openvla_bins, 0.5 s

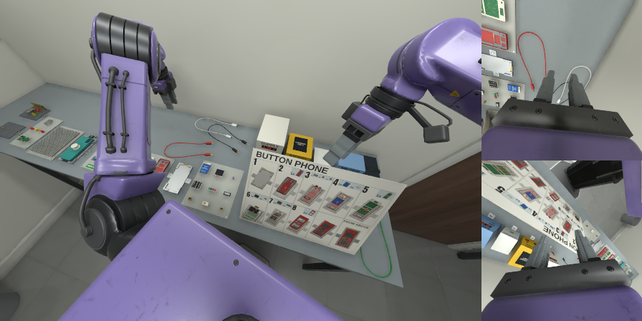R 231 -13 386, -27 68 68, -78 26 -57, 50. L -310 -256 722, 0 56 83, 21 -81 55, 30. Base. Head 32 56. Camera 653, 0 -56 -83

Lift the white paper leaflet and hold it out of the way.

134 119 142 115 78 77 136 150 131 181 127 169 189 81 128 128 128 128 128
